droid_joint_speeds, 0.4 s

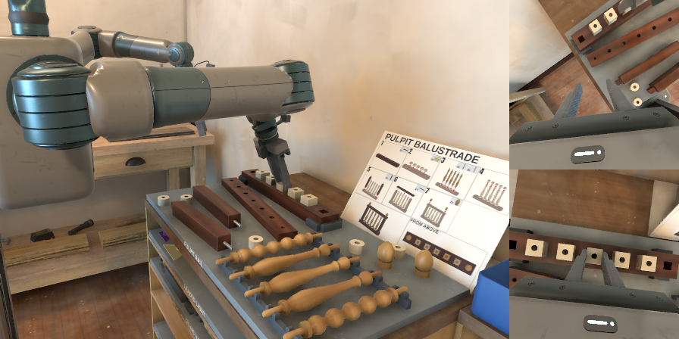R joints 93 -2 -110 74 -105 68 83, 713 111 76, 37 0 -93, 0 -100 0, 35. L joints 123 68 -120 122 -87 71 27, 538 359 218, 24 -11 -96, -42 -91 0, 60. Torso joints 752. Base. Camera 33 -869 497, 48 82 -30, 87 -50 3

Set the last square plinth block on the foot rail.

[0.00, 0.00, 0.00, 0.00, 0.00, 0.00, 0.01, 0.63, 0.00, 0.00, 0.00, 0.00, 0.00, 0.00, 0.00, 0.53, 0.000, 0.000, 0.000, 0.000]
